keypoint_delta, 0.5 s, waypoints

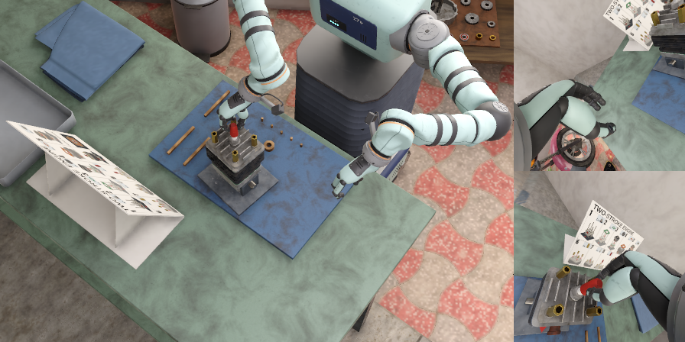R -82 1437 917, 2 100 -1, -97 1 -24, 5, tips 14 27 104, 13 52 105, 6 38 53. L 184 1431 749, 0 100 0, 83 0 55, 33, tips 13 -17 104, 20 -63 105, 6 -63 105. Base. Camera 1719, -2 87 48, 100 2 0

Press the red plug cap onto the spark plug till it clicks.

R499511499495500500505500502t504530486i506471486m500500499 L499501499504499502496500497t500500500m500500500 B500500500
